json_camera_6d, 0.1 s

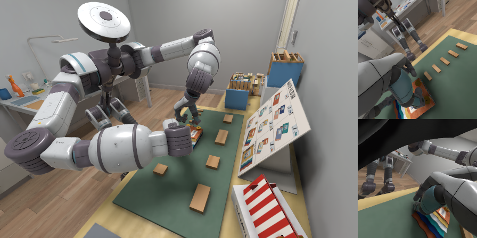R -37 94 740, 0 55 84, -14 -83 54, 4, tips 21 46 153, 29 71 155, 6 70 154. L 47 24 797, 22 87 44, 78 11 -62, 24, tips 24 -25 134, 25 -86 135, 9 -54 92. Camera 506, -7 -84 -53
{"right": {"position": [-0.037, 0.094, 0.740], "rotation": [-0.990, 0.119, -0.073, -0.139, -0.828, 0.543], "gripper": 0.004, "thumb": [0.021, 0.046, 0.153], "index": [0.029, 0.071, 0.155], "middle": [0.006, 0.070, 0.154]}, "left": {"position": [0.047, 0.024, 0.797], "rotation": [0.586, -0.478, 0.654, 0.779, 0.109, -0.618], "gripper": 0.024, "thumb": [0.024, -0.025, 0.134], "index": [0.025, -0.086, 0.135], "middle": [0.009, -0.054, 0.092]}}

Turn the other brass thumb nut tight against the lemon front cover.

{"right": {"position": [-0.037, 0.094, 0.740], "rotation": [-0.990, 0.119, -0.073, -0.140, -0.828, 0.543], "gripper": 0.004, "thumb": [0.021, 0.046, 0.153], "index": [0.029, 0.070, 0.155], "middle": [0.006, 0.070, 0.154]}, "left": {"position": [0.052, 0.023, 0.793], "rotation": [0.148, -0.535, 0.832, 0.949, -0.160, -0.272], "gripper": 0.023, "thumb": [0.023, -0.027, 0.134], "index": [0.025, -0.087, 0.135], "middle": [0.009, -0.054, 0.092]}}
